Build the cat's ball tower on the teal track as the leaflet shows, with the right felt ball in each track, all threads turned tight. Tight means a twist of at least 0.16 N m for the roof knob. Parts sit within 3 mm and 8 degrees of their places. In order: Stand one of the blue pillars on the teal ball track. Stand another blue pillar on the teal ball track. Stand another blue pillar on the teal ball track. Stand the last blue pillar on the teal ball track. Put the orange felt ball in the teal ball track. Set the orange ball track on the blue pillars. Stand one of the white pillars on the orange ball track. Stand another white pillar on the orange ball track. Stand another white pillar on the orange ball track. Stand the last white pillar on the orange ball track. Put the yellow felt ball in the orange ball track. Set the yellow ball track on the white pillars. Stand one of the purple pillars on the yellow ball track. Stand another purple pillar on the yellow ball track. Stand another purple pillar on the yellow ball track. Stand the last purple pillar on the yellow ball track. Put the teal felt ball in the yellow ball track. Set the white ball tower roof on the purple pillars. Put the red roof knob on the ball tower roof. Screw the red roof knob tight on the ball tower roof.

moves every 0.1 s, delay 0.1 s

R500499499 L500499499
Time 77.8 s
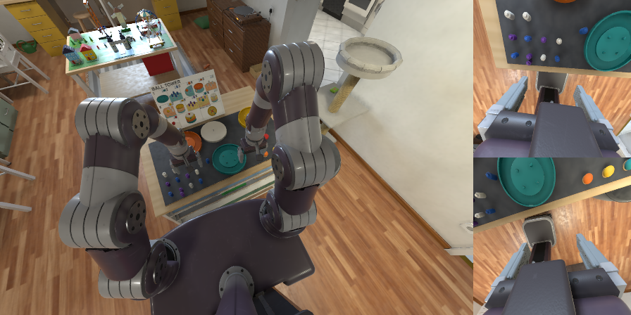C560 R516666346500600500594500534094e524546318 L446674337500600500594500534094e446558300

B501498500
B503491501
B506482503
B509473505
B512465505
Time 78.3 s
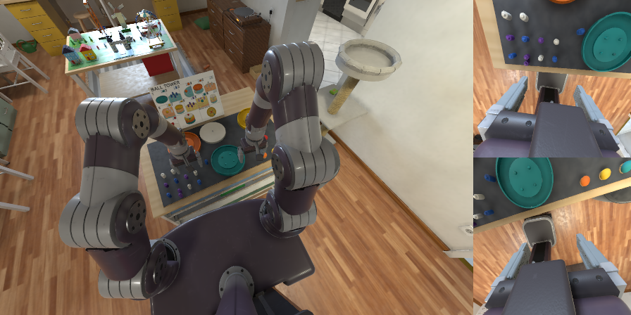C560 R517666346500600500594500535094e524546318 L447674338500600501594500534094e446559300

B515457506
B518451508
B520445509
B521441509
B522437510
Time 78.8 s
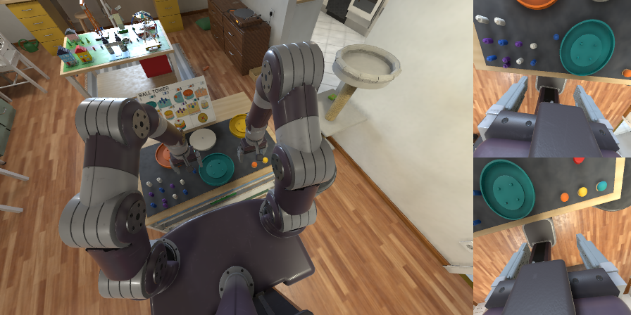C560 R517666346500600500594500534094e522546316 L446674338500600500594500534094e444559298

B523434510
B523433510
B524433510
B523435510
B522438510
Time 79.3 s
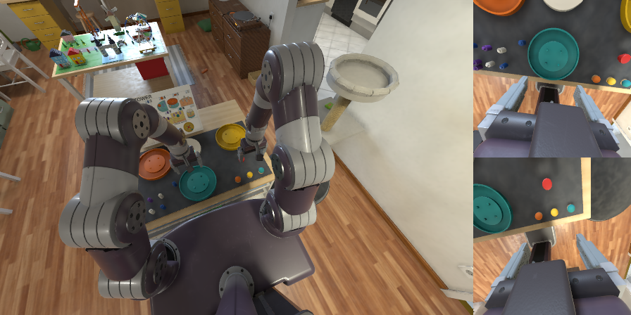C560 R516666346500600500594500534094e521546316 L446674337500600500594500534094e443558298

B521441509
B519446508
B517452508
B514459507
B512467505
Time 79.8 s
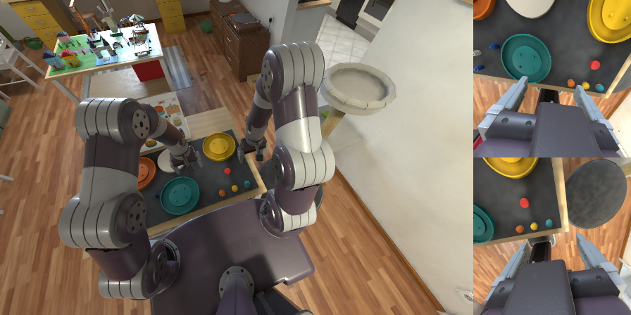C560 R516666345500600500594501534094e521546316 L445674337499600500594500534094e443558298

B509475504
B506484502
B502493501
hold
hold
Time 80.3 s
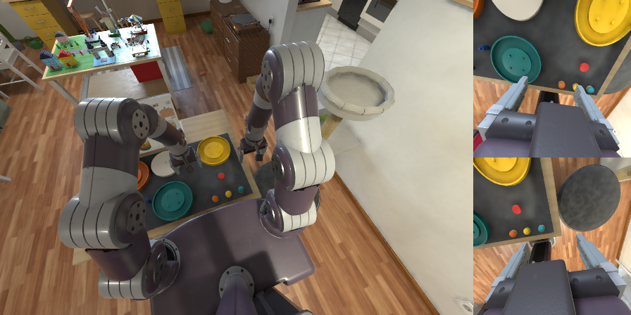C560 R516666345500600500594501535094e523546317 L445674337500600500594500534094e445558299

hold
hold
hold
hold
hold
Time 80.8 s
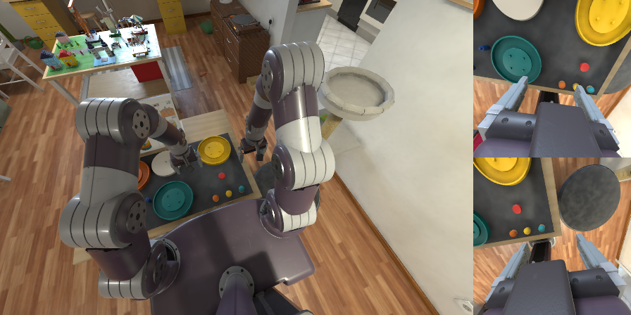C560 R516666346500600500594500534094e524546318 L446674337500600500594500534094e446558300

hold
R500500499 L500501499
R500505499e500506501 L500505499e500506501
R500512499e500513500 L500512499e500513500
R500519499e500520500 L500518499e500520500
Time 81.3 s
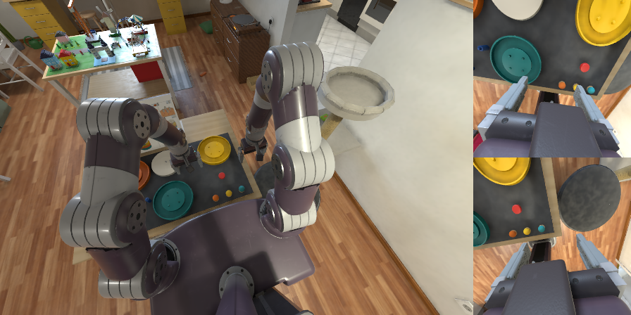C560 R517667346500600500594500534094e524545318 L446675337500600500594500534094e446558300

R500524499e499524502 L500523499e500524501
R500526499e499526504 L500527499e500526503
R500523499e499524502 L499524499e500524502
R500522499e499522501 L499522499e500522501
R499521498e500522501 L500520499e500521500
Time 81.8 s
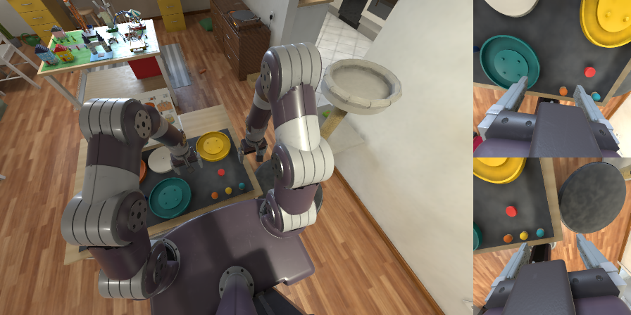C560 R517668346500600500594500534094e524546319 L446676337500600500594500534094e446559301

R499520498e500521500 L500520499e500521500
R500519499e500521499 L500519499e500521499
R500520499e500522500 L500521499e500522500
R500520499e500521500 L500520499e500521500
R500520499e500521500 L500520499e500521500
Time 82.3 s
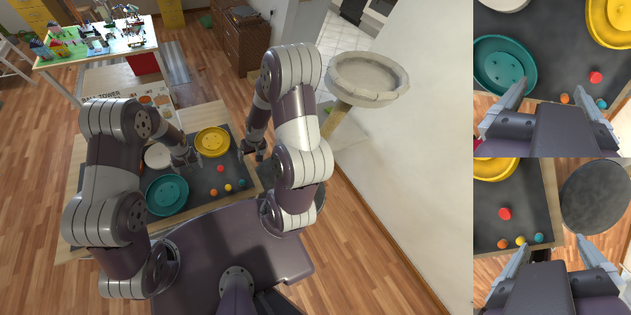C560 R516668346500600500594500534094e523546319 L446676337500600500594500534094e446558301

R500518499e500520499 L500518499e500520499
R500514499e501517496 L500514499e500517497
R500507499e501510496 L500507499e500510497
hold
hold
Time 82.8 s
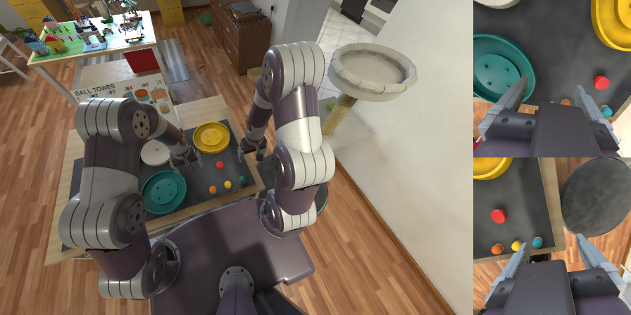C560 R517666346500600500594500534094e524546318 L446674337500600500594500534094e446558300

hold
hold
R502500500500501500500 L497500498500499500490
R515499504500508500500 L486501494500493500500
R529498508500516500500 L472503489500486500486
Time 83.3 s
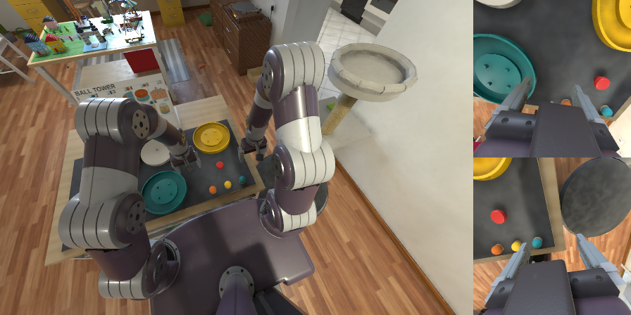C560 R517666346500600500594500534094e524546318 L446674337500600500594500534083e446559300

R539497511500522500500 L461504485500481500500
R543497513501523499500 L453505483500477500485
R537497511501519499500 L450506481500474500500
R527498508500514499500 L449506481500474501485
R515498504500508499500 L449506481500474501500
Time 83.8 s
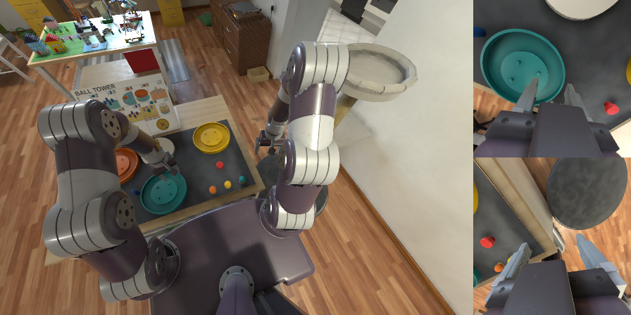C560 R536665352499600500600501498094e535546320 L422677329501600500573499569041e432559297

L449506481500474501495
L449506480499474501500
L450506481499474501500
L452505482500476501500
L456505484500478501500
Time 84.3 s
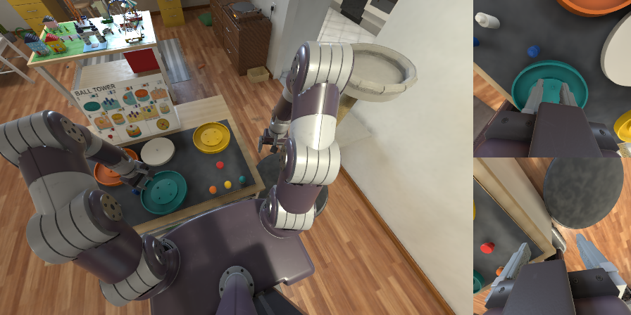C560 R539665353500600500600500493094e538547321 L396681319501600500533500594035e415562293

L465504487500483501500
L475503490500488501500
L486501495500493501500
hold
hold
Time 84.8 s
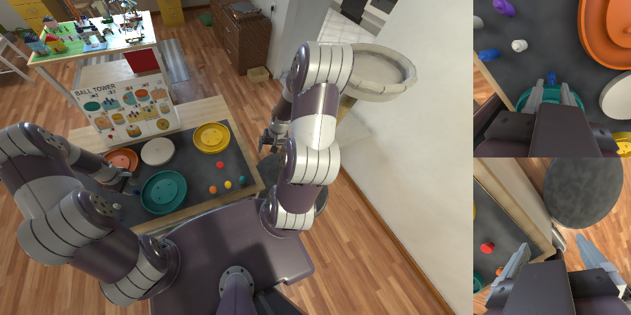C560 R539665353500600500600500493094e538547321 L382682314501600500510500599035e405565289

hold
L500499499
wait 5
L501498499
R501499498
hold
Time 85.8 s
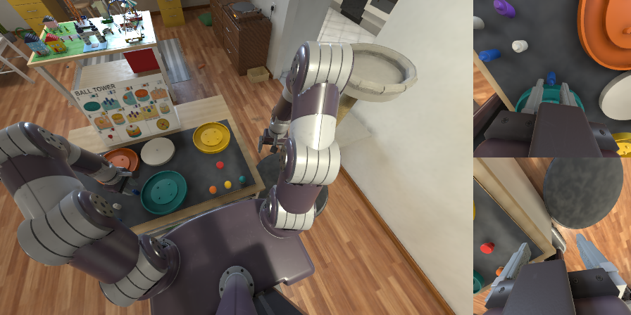C560 R539665353500600500600500493094e537547321 L382682314500600500511500599035e405565289

hold
hold
L499511498
L498521498
L499522498
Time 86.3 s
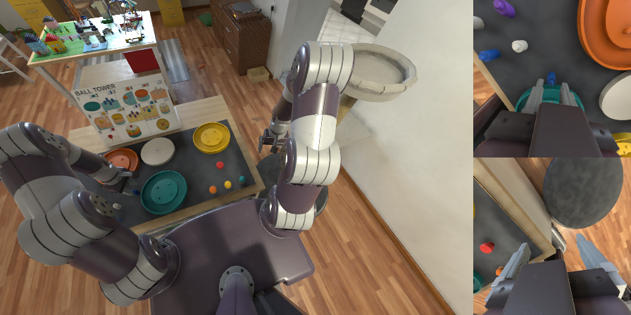C560 R539665353500600500600500493094e537547321 L382684314500600500511500599035e404566289

L500518498500501501500
L500512499
L501507499500500500500
L501504499
L500502499
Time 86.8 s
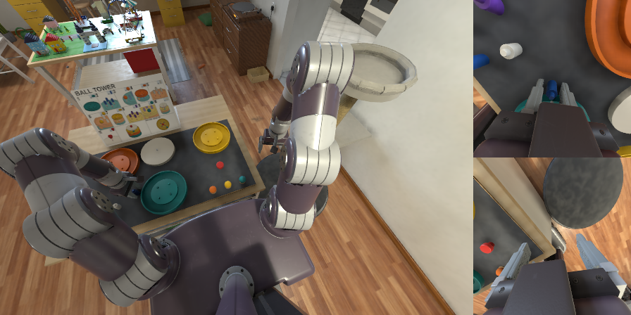C560 R539665353500600500600500493094e538546321 L381693314500600500511500599035e401573292

hold
hold
L501499499500500500465
hold
L500500499
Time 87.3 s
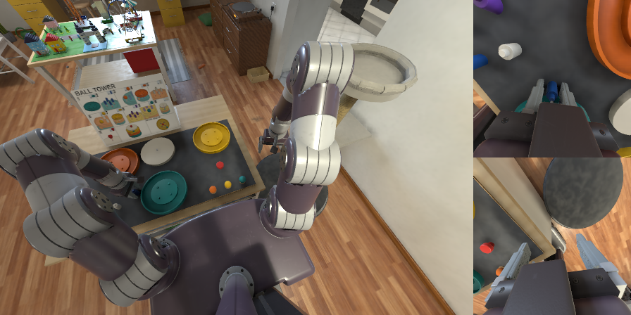C560 R539665353500600500600500493094e538547321 L381693314500600500511500599020e401573292

hold
hold
hold
L502486500500501500500
L504474501500503500500
L511472502500513500500
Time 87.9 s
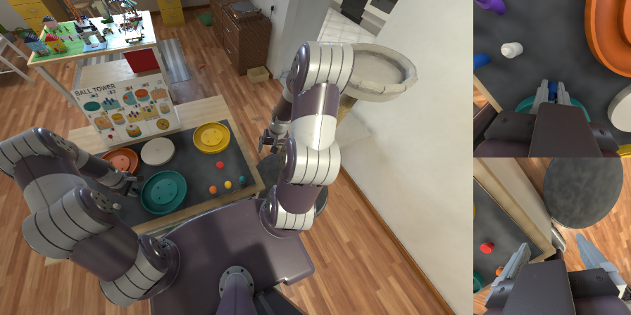C560 R539665353500600500600500493094e538547320 L382690314500600500512500599019e402572291

L518478503500523500500
L522484504500528500500
L525488504500529499500
L526491504500529499500
L526493505500529499500
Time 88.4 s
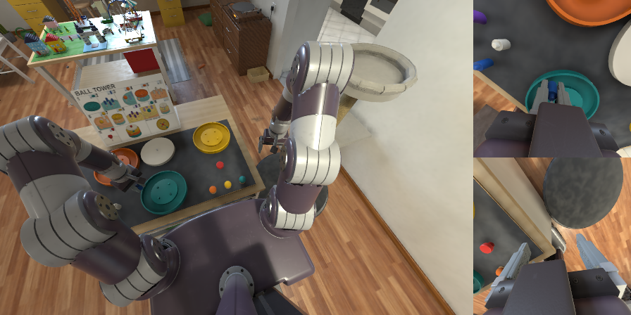C560 R539665353500600500600500493094e537547321 L392680316500600500553500585019e410562290

R500499499 L525495505500528500500
L524495504500527500500
L520496503500523499500
L515497502500517499500
L509498501500509499500
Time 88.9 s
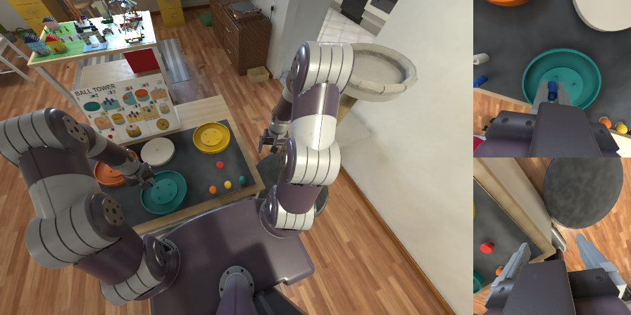C560 R539665353500600500600500493094e537546321 L403678319499600500585501553019e419559292

hold
hold
L499499499500500500500
hold
hold
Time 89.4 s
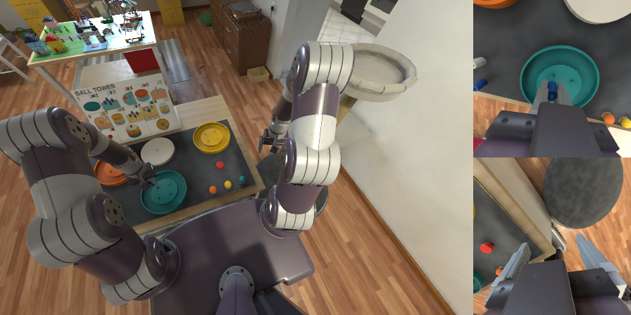C560 R539665353500600500600500493094e537547321 L406678319500600499589500546019e420559292

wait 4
L501509499
L501517500
L501519500
L500515500
L500511499
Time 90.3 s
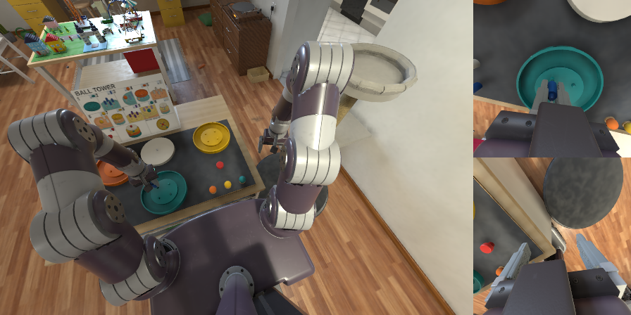C560 R539665353500600500600500493094e537546321 L406684319500600499589500546019e419563295

L500507499
L500506499
L500506499
L500505499
L500504499
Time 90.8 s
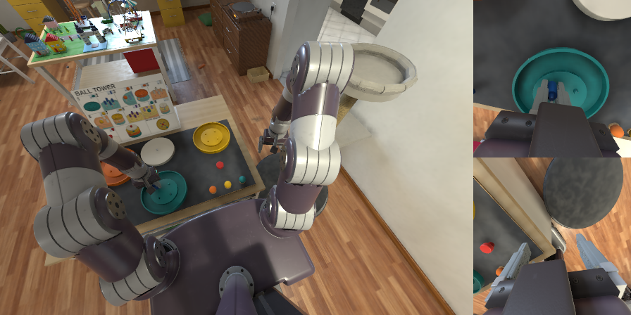C560 R539665353500600500600500493094e537546321 L406688320500600499589500546019e417567297

hold
hold
L500500499500500500510
hold
L500499499
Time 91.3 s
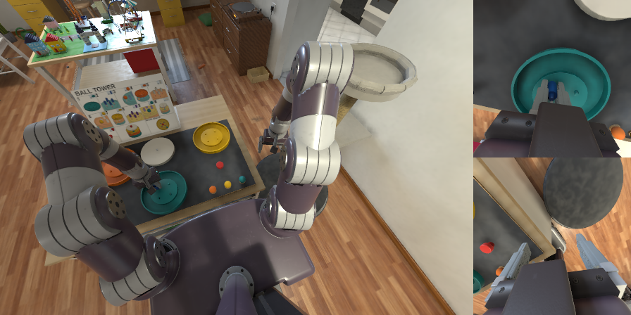C560 R539665353500600500600500493094e537547321 L406689320500600499589500546019e417568298

hold
hold
hold
hold
hold
L501486499
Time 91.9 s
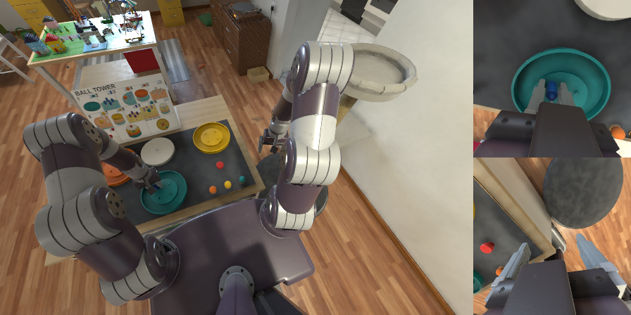C560 R539665353500600500600500493094e537546321 L406689320500600499589500546029e417567298

L500471498
L494462493500497500500
L486462485500493500503
L476475475500488500500
L469491467499484500500
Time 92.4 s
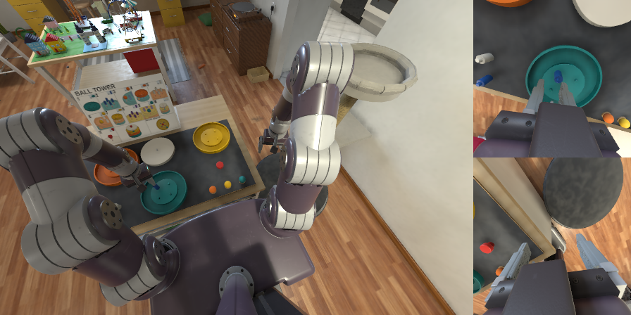C560 R539665353500600500600500493094e537546321 L402674316500600500585500552032e419557289

L465504463499481500500
L465510462500481500503
L465512462500481500500
L466511463499481501500
L468511465499482501500
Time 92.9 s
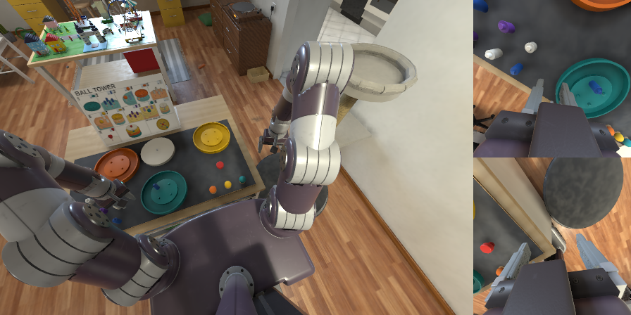C560 R539665353500600500600500493094e538547321 L386677299501600501566499575035e407557279

L471510468500484501500
L476508474500488501500
L483506481499491501500
L491503490499495501500
L497500496
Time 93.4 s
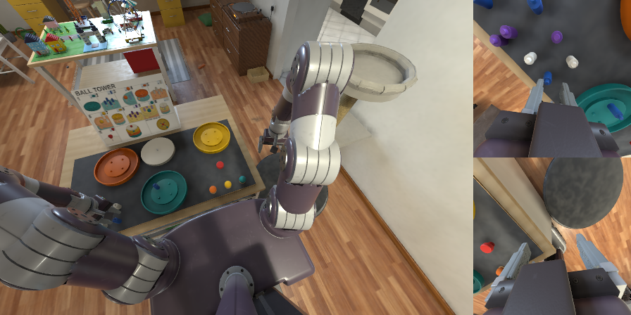C560 R539665353500600500600500493094e538547321 L371682284501600500545500589035e396561271

hold
hold
hold
L500502497
L500505495
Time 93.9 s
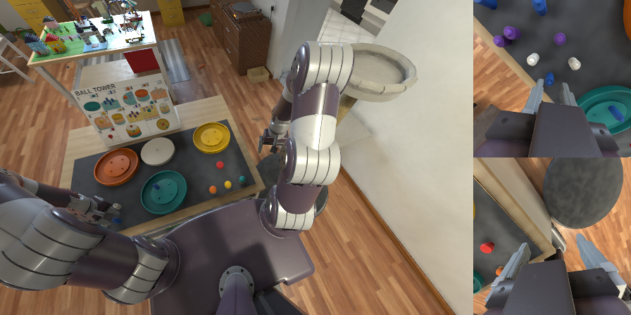C560 R539665353500600500600500493094e538547321 L371682283500600500544500590035e396561270

L500510495
L500515496
L500518497
L500517498
L501513499
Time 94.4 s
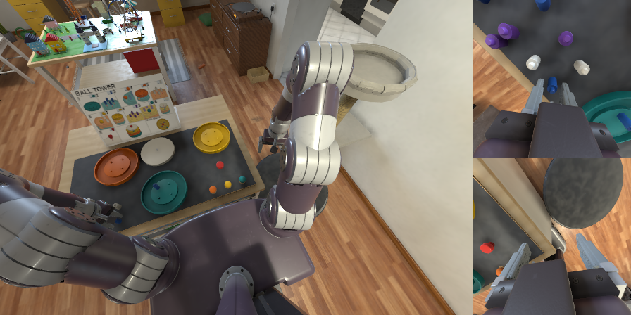C560 R539665353500600500600500493094e538547321 L371690282500600500544500590035e392566271

L501509499
L501505499
L500502499
L500500500
hold
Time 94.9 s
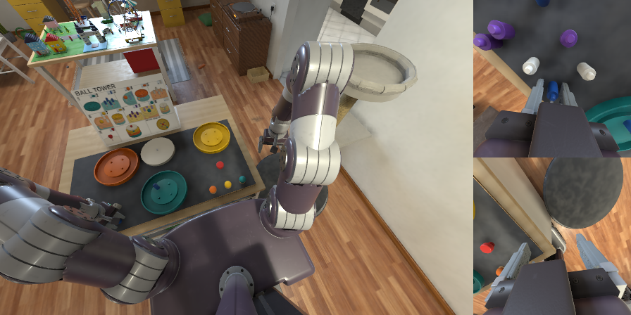C560 R539665353500600500600500493094e538547321 L371694282500600500544500590035e390570272

L501499500500500500465
hold
hold
L500499499
hold
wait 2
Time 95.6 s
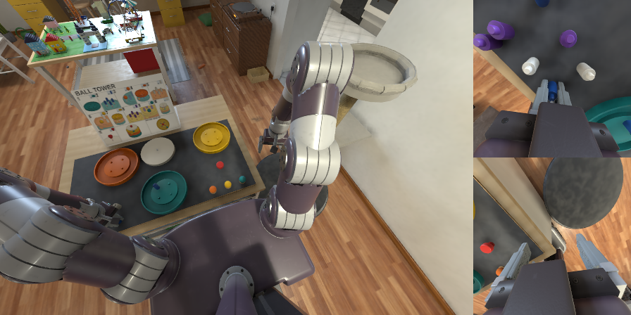C560 R539665353500600500600500493094e538547321 L371694282500600500544500590019e390571272

L507488505500503500500
L515478512500507500500
L527477522500512500500
L537482531500517500500
L542485535500519499500
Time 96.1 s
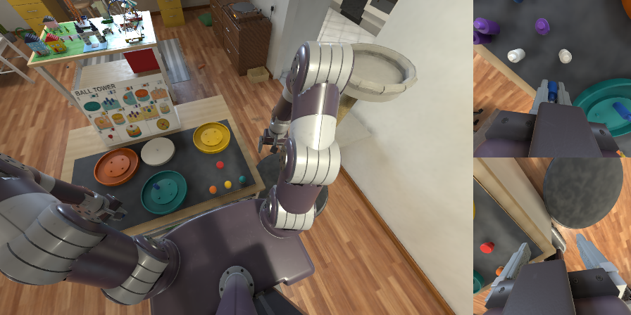C560 R539665353500600500600500493094e538547321 L379686289499600499555501583019e397564275

L542486536500520499500
L542486535501521499500
L542486535501521499500
L542487536501520499500
L542487535500520498500
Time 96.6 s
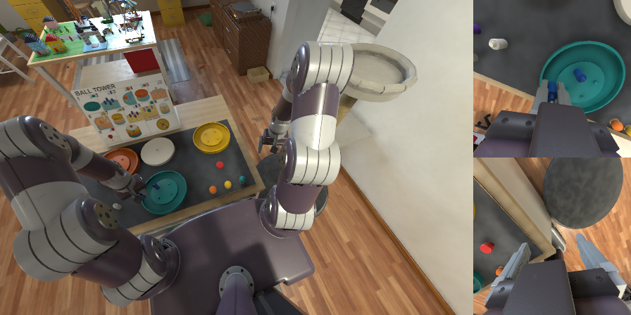C560 R539665353500600500600500493094e537547321 L400679308498600499582502558019e414558286

L540488534500519498500
L536492531501517499500
L526502522501512499500
L515510512501507499500
L506510504
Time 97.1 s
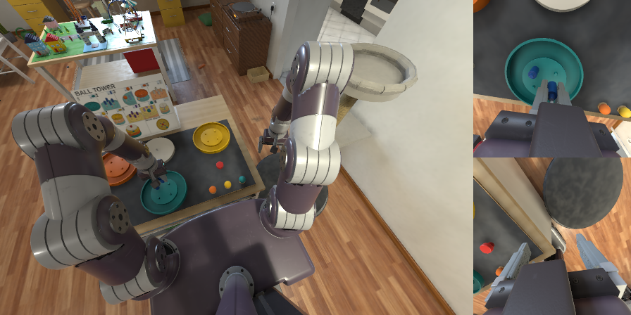C560 R539665353500600500600500493094e537546321 L417676323499600499595501533019e428557293

L502504501
hold
hold
hold
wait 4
L500508499
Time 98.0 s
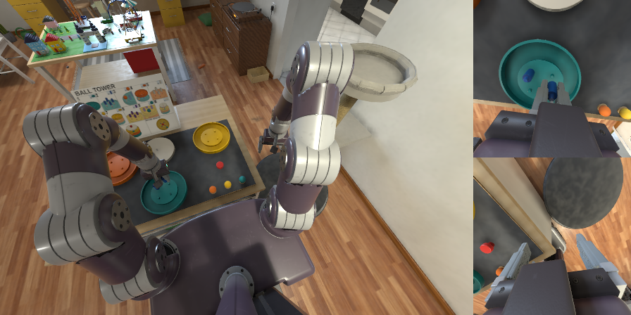C560 R539665353500600500600500493094e537547321 L419678324500600500595500531019e428559295

L499516499
L499518499
L500515499500500500500
L500511499
L500507499
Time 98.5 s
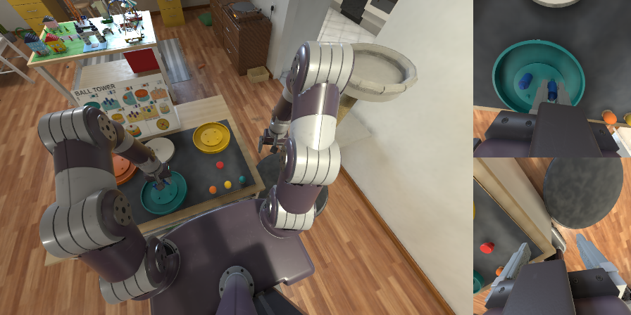C560 R539665353500600500600500493094e537547320 L418685324500600499595500531019e427564299

L500506499
L500506499
L500506499
L500505499
hold
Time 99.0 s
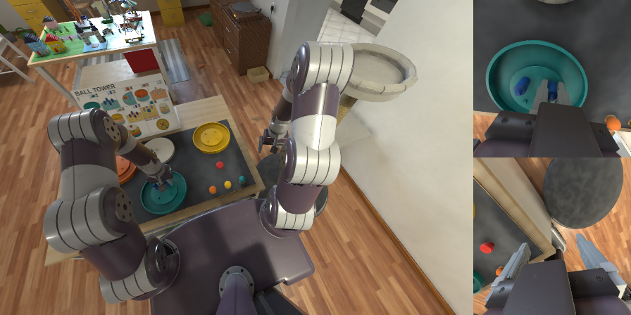C560 R539665353500600500600500493094e537546320 L418689324500600500595500531019e426567301

hold
L500500498500500500510
L500499498
hold
hold
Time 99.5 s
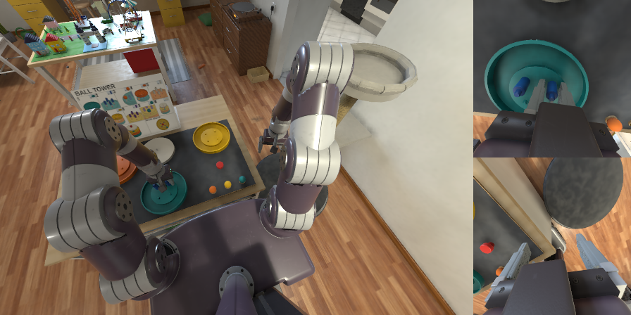C560 R539665353500600500600500493094e537547320 L418690324500600500595500531029e426568301

R500499499
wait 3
L499484499
L497469498500499500500
L485465490500494500500
L470470481500488500500
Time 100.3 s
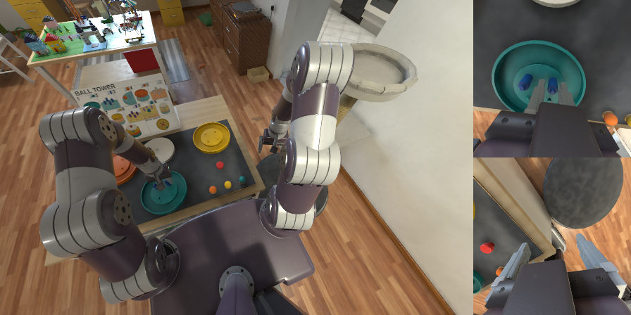C560 R539665353500600500600500493094e537547320 L418683324500600500595500532029e427562297

L459482474500483500500
L454492471499481500503
L453498470499480500500
L453500469500480500500
L453501469500481501500
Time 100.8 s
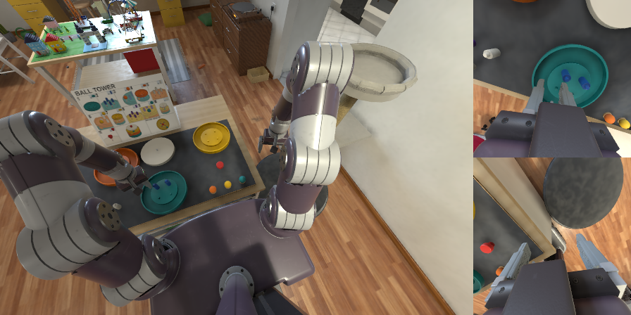C560 R539665353500600500600500493094e537547321 L398675311501600500582500558032e416556286

L452501469499481501500
L452501469499481501500
L452501470499482501503
L452501469499483501500
L452501469499484501500
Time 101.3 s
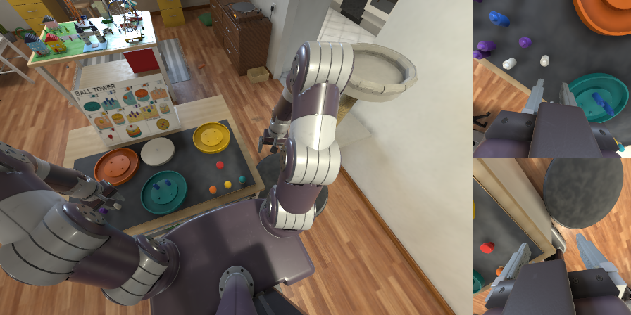C560 R539665353500600500600500493094e538547321 L373676296501600500558499582035e401559275

L452500470500485501500
L453501470500485501500
L453501470500486501500
L453501470499487501500
L455502471499489501500
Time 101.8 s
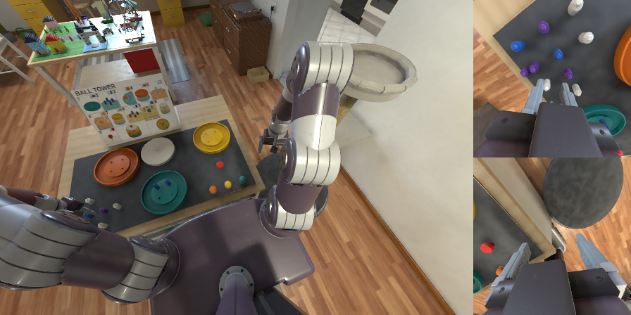C560 R539665353500600500600500493094e538547321 L348677280501600501534499594035e388565265

L460505474499491501500
L472510481500493501500
L486514490
L495510496
L499503498
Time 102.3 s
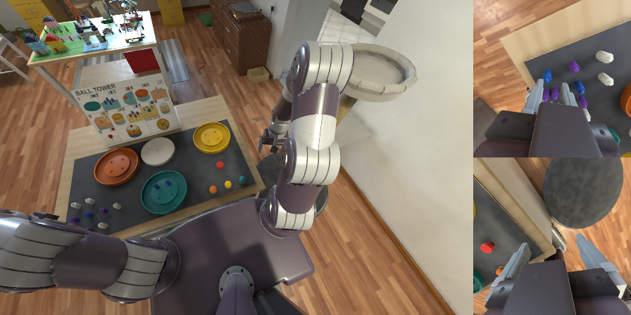C560 R539665353500600500600500493094e538547321 L331680270501600500520499598035e378575259

hold
hold
hold
hold
L501501497500499501500
L501504494
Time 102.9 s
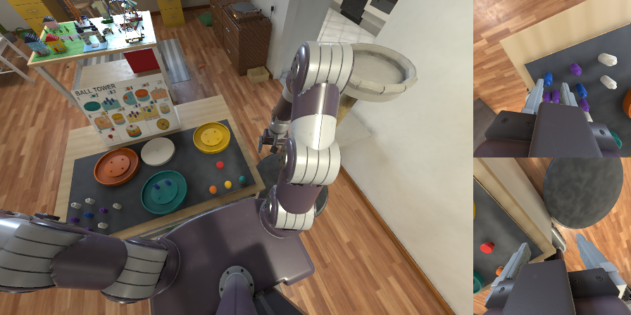C560 R539665353500600500600500493094e538547321 L330682269501600500520500598035e378576258

L501509493
L500514494
L500517496
L501517498
L501513499
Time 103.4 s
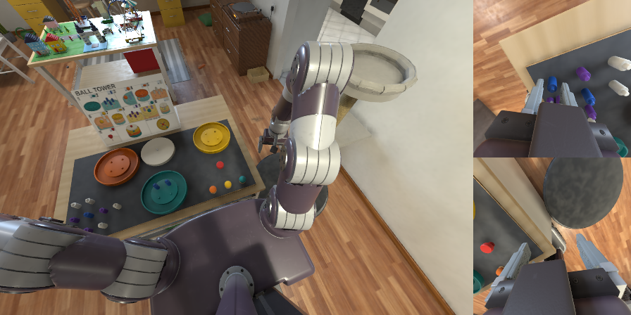C560 R539665353500600500600500493094e538547321 L330687267500600500519500598035e376580257

L501509500
L501504500
L502502499
L501500499
L501499499500500500465
